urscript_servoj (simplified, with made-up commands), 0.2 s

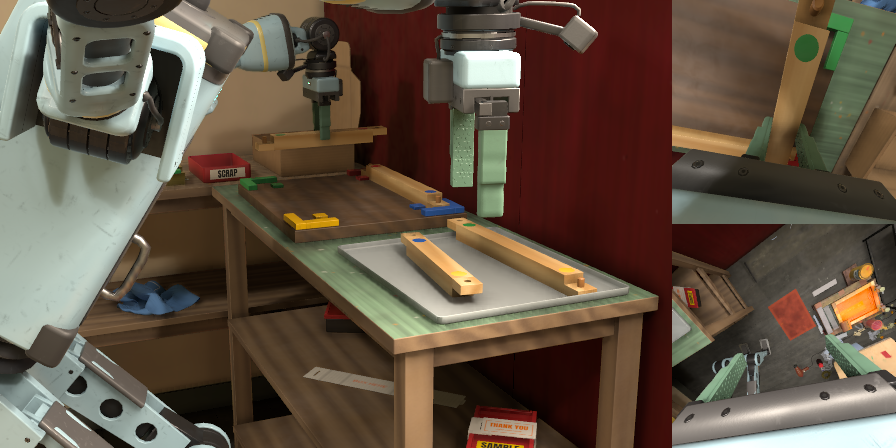R joints 16 117 26 109 117 -88 28, 436 -419 258, 0 0 -100, 0 -100 0, 110. L joints 145 99 -102 81 -95 98 -2, 343 709 138, 1 1 -100, -27 96 1, 32. Torso joints 317. Base. Camera 271 -1186 428, 5 97 -25, 100 -6 -2
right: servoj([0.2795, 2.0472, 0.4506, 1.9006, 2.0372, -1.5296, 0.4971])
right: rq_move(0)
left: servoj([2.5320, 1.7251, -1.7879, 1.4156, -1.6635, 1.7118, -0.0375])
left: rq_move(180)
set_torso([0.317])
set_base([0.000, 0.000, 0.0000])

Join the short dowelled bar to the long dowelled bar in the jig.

left: servoj([2.4977, 1.7174, -1.8178, 1.3521, -1.6473, 1.6577, -0.0805])
left: rq_move(210)
set_base([0.000, 0.000, 0.0001])
